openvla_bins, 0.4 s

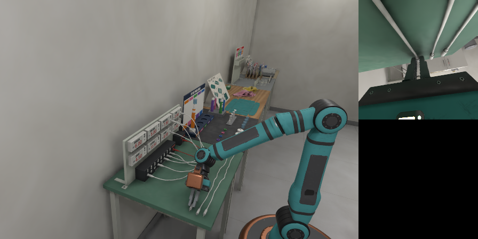R 59 386 1078, -31 89 -34, 92 19 -34, 9. Base. Camera 795, 5 -92 -39

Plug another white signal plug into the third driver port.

147 88 106 147 171 134 0 128 128 128
